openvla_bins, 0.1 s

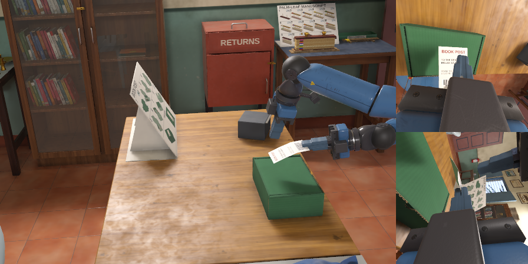R 327 40 1402, -98 12 15, -17 -90 -39, 0. L 229 6 1378, -15 77 61, -5 -63 78, 0. Base. Camera 788, -4 -91 -41

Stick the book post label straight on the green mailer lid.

126 136 133 128 130 129 0 129 140 134 128 130 129 1 128 128 128
